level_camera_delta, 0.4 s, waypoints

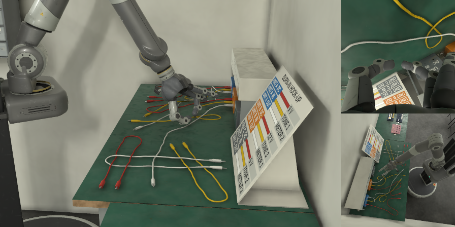R 81 514 1335, 50 86 -3, 60 -33 73, 15, tips 0 -20 158, 30 122 159, 0 18 160, -30 124 157. Base. Camera 560, 0 35 94, 100 0 0

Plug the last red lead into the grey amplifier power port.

R422504362493551509499t500500500i500503497m500500500r500500500 B500500500
